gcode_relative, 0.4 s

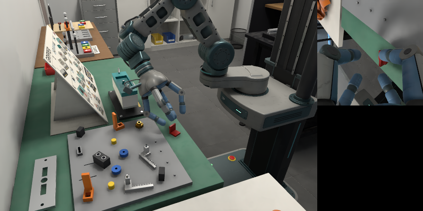R 488 141 916, -29 66 -70, -44 -74 -51, 53, tips 0 -36 157, 36 0 157, 0 36 157, -37 0 157. Base. Camera 759 739 1359, -30 -80 -53, -93 36 -1

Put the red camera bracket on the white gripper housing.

G91 G1 X-1.7 Y4.2 Z-8.9 A0.0 B0.0 C0.0 S53.1
